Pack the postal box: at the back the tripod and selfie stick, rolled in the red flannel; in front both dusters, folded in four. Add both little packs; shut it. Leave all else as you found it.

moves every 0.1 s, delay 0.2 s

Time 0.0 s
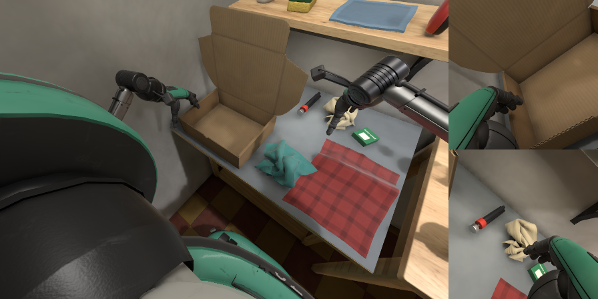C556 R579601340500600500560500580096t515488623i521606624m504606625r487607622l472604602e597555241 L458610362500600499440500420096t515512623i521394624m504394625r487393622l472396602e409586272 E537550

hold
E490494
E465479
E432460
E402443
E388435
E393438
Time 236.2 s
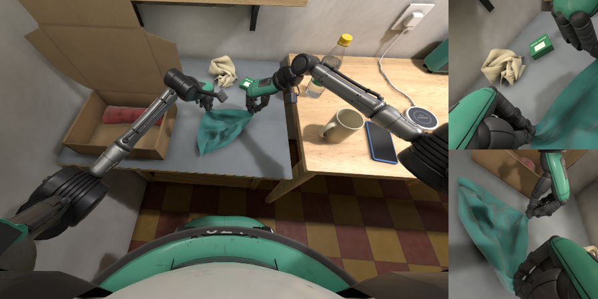C563 R529622352500600500404500528000t516542622i520555626m505540622r487547621l472549609e598566277 L488624355500600501468501405000t513457625i523452625m505449626r487453622l472451610e425588268 E500555

R503484491499502500500 L501483490
R502483490499502500500 L502482491500502500500
R502483490500503500500 L502482491
R503483490 L501482490
R503483490500502500500 L501482490499501500500
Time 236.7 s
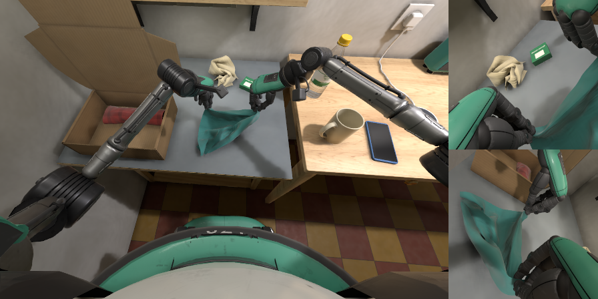C563 R531614347500600500405500531000t516542622i520555626m505540622r487547621l472549609e604563274 L488614350500600501466501406000t513457625i523452625m505449626r487453622l472451610e423587267 E500555

R502483490 L501483490
R502483490 L501483490
R502483489 L501483489
R502483489499500500500 L501483489
R502483489 L502483489
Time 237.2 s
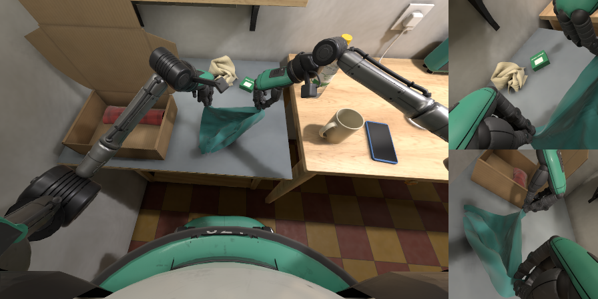C563 R532605342500600501406500534000t516542622i520555626m505540622r487547621l472549609e609560271 L489605345500600500465500406000t513457625i523452625m505449626r487453622l472451610e422586268 E500555

R502483490 L502483490
R502483489 L501482489
R502482489 L501482489
R502482489 L501482489
R502482489 L501482489
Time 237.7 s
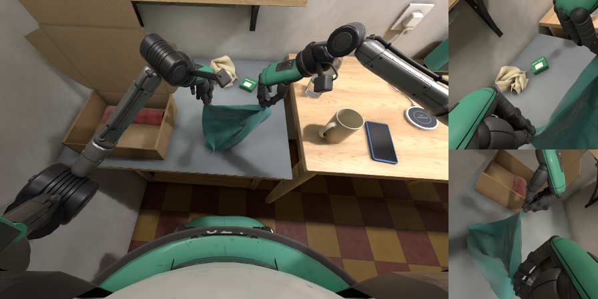C563 R533595336500600500406500535000t516542622i520555626m505540622r487547621l472549609e613556268 L489596339500600500465500406000t513457625i523452625m505449626r487453622l472451610e421586268 E500555

R502482489e507489496 L501482489
R501481490 L501482490
R501481490 L501481490
R501481490 L501480490500500500500
R501480490 L501480489
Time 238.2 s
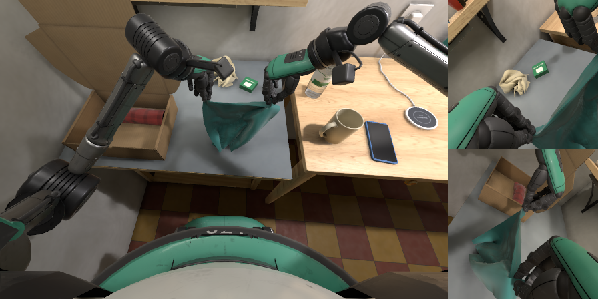C563 R534586330500600500406500535000t516542622i520555626m505540622r487547621l472549609e616552266 L490586334500600500465500406000t513457625i523452625m505449626r487453622l472451610e422584271 E500555

R501480489 L500480489
R501480489 L500479490
R500479490 L501479490e502492511
R500479490 L501479490e498487514
R501480491 L500481491e494485514
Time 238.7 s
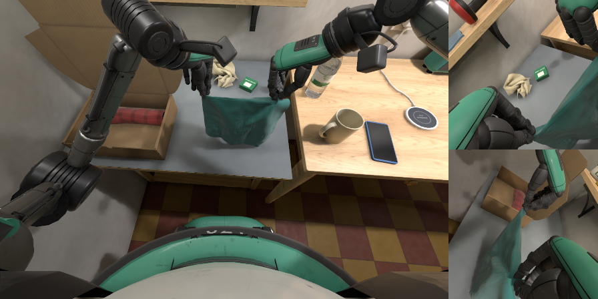C563 R535575324500600500406500535000t516542622i520555626m505540622r487547621l472549609e619548264 L490576328500600500465501406000t513457625i523452625m505449626r487453622l472451610e424582274 E500555

R501487495 L500487494e496490509
R500496498
hold
R500500500
hold
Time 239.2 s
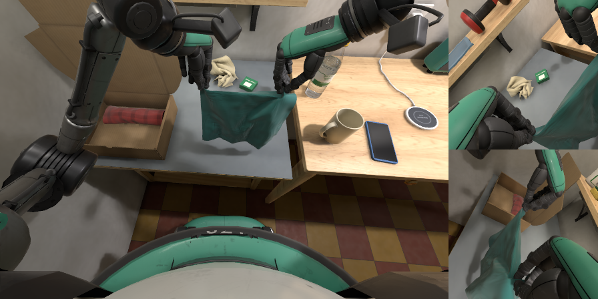C563 R535567321500600500406500535000t516542622i520555626m505540622r487547621l472549609e620545264 L490568324500600500465500406000t513457625i523452625m505449626r487453622l472451610e423577280 E500555

hold
hold
hold
hold
hold
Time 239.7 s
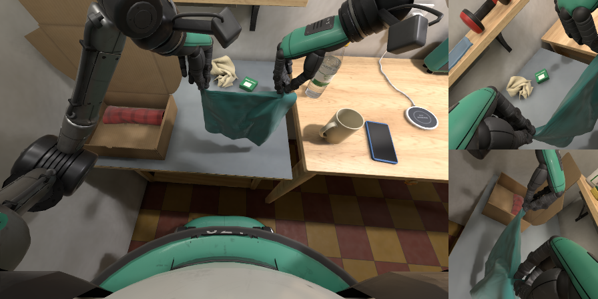C563 R535568321500600500406500535000t516542622i520555626m505540622r487547621l472549609e619545264 L490568324500600500465500406000t513457625i523452625m505449626r487453622l472451610e423577280 E500555

hold
hold
hold
hold
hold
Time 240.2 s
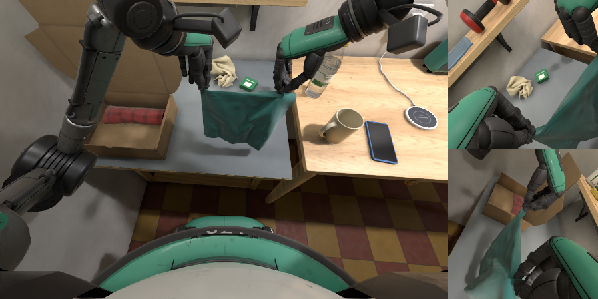C563 R535568321500600500406500535000t516542622i520555626m505540622r487547621l472549609e619545264 L490568324500600500465500406000t513457625i523452625m505449626r487453622l472451610e423577280 E500555

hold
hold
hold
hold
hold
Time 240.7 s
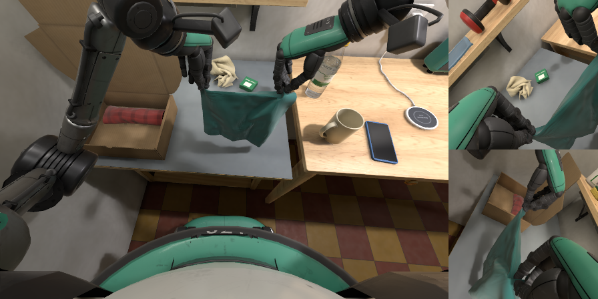C563 R535568321500600500406500535000t516542622i520555626m505540622r487547621l472549609e619545264 L490568324500600500465500406000t513457625i523452625m505449626r487453622l472451610e423577279 E500555

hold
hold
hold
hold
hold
